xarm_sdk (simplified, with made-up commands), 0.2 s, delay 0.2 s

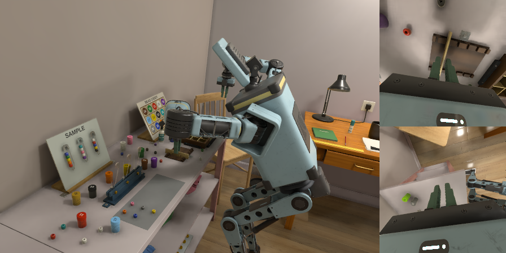R 380 -424 182, 0 -1 -100, -100 2 0, 13. L 430 205 38, -1 0 -100, -1 -100 0, 13. Base. Camera -43 1348 677, 32 -87 -38, -92 -37 8
right.set_servo_cartesian([379.8, -423.8, 182.4, -179.7, -0.4, -91.0])
right.set_gripper_position(99)
left.set_servo_cartesian([430.1, 204.9, 37.9, 179.9, 0.5, -0.3])
left.set_gripper_position(99)
base.move(0.0, 0.0, 0.0)

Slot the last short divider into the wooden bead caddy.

right.set_servo_cartesian([379.7, -423.8, 182.4, -179.7, -0.4, -91.0])
left.set_servo_cartesian([429.9, 204.5, 25.1, 179.9, 0.5, -0.4])
